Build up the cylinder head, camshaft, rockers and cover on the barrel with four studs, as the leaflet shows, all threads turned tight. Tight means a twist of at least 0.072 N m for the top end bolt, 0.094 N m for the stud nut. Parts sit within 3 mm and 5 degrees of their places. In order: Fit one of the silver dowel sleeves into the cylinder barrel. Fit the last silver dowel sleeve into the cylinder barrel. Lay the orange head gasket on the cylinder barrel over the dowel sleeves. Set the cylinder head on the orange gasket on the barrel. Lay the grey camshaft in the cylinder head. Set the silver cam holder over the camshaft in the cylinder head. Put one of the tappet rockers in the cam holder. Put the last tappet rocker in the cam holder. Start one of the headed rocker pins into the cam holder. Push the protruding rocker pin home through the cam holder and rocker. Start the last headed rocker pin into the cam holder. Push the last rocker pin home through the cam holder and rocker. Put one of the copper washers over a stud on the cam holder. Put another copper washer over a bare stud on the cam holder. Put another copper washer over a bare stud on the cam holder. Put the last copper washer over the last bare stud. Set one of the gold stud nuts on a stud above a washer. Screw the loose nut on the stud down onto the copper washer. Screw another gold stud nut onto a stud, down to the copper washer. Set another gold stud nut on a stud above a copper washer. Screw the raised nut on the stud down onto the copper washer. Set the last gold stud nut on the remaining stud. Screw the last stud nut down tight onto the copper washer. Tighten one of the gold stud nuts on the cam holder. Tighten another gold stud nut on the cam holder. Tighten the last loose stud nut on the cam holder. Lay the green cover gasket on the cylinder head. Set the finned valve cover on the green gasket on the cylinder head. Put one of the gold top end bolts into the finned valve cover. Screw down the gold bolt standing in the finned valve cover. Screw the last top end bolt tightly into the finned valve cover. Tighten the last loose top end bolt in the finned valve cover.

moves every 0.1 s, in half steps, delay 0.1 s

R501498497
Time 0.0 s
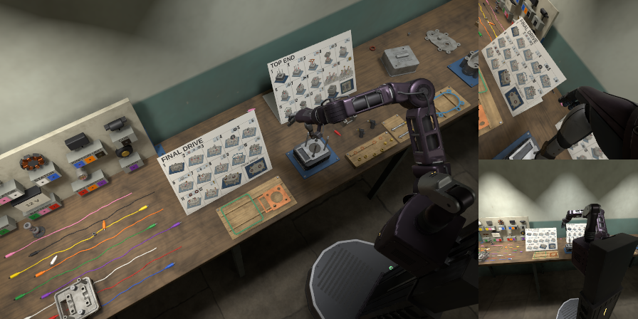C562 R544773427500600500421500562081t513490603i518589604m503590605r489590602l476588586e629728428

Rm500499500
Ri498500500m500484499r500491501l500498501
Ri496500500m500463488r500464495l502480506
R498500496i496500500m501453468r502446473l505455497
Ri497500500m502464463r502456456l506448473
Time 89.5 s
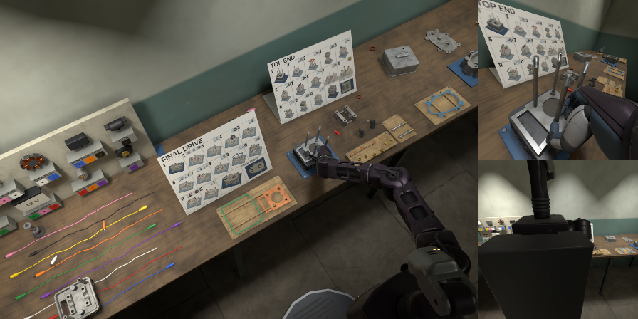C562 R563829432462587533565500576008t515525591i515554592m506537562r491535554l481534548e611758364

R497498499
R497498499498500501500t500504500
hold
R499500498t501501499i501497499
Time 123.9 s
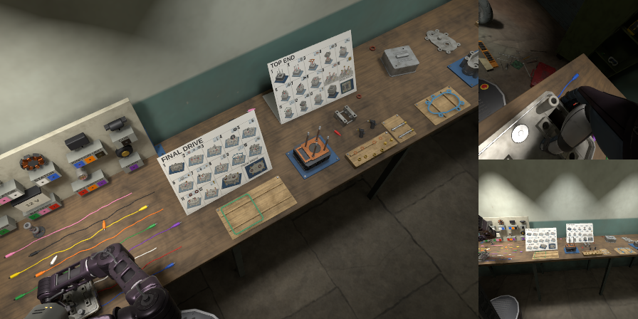C562 R329841282524596512427526437056t513504604i518574605m504571605r489573602l477570592e394771311

Rt502538492i500480498m500492499
Rt506556478i499468494m500485497
Rt506558472i499465492m500482496r501491499
Rt506557471i499463490m500480495l500498500
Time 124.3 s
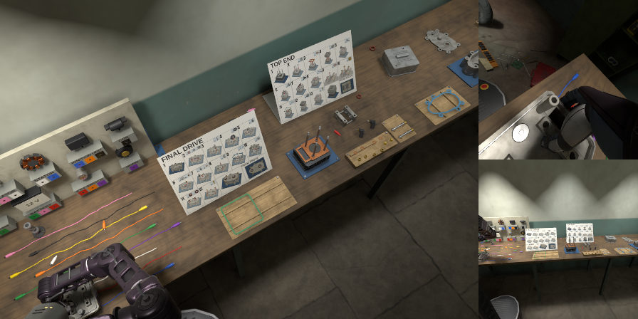C562 R329841282524596511427526437051t514508604i517573605m503571605r489569602l477568592e394771311

Ri500462490m501479495
Rr501490498
Rt506556470l501495500
R498494496
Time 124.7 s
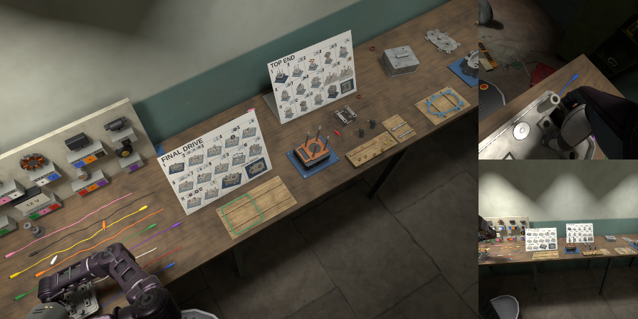C562 R329841282524597511427525437050t514509604i516573605m503571605r489568602l476567591e394771311

R498482496
R498462496t504556471l500498500e504492512
R499442498e503482519
R506432504l500500501
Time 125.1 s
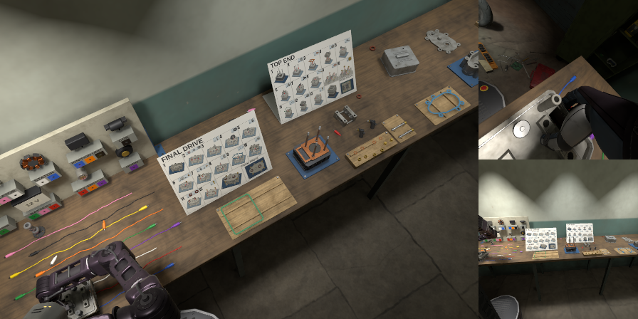C562 R329837282523597510427525437050t515509604i516573605m503571605r489568602l477566591e395771312

R517422511
R531432525504500498500l500496500
R545450540m501478494l500498500
R554466549
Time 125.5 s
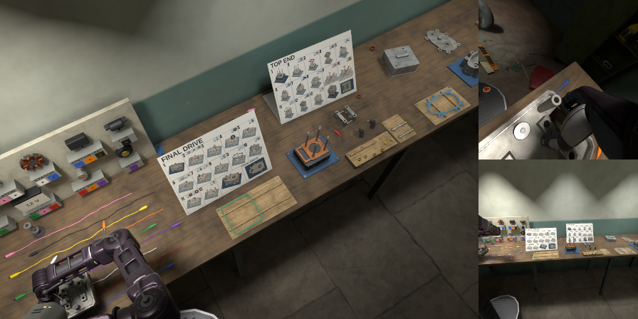C562 R333824286522597511426524437051t514509604i516573605m503571605r489568602l476566592e399766320

R558468551t503556470l501497500
R557470550505500497500
R556470548
R554470549
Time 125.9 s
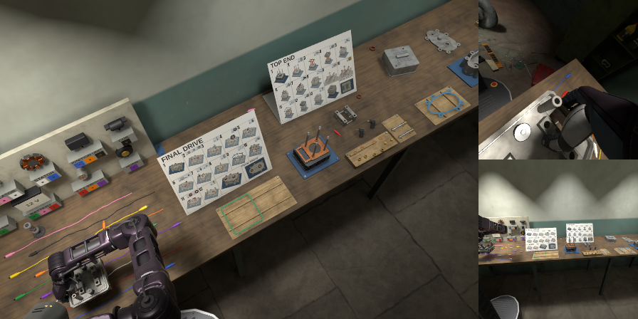C562 R346819298522597511426524437050t513509604i516573605m503571605r489568602l476567592e412763331

R555470550e555474533
R555470550e556472530
R556470548505500497500e557472527
R556470548e557470525
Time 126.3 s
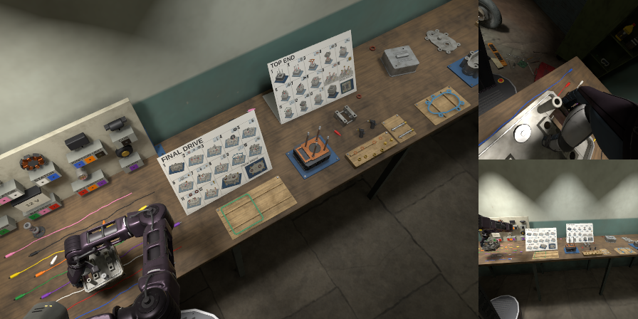C562 R358814309522597512426524437051t512509604i516573605m503571605r489569602l476567592e426759338

R553468547e555472519
R554468549505498497500e556470516
R553470547e554470513
R554470549e555470510
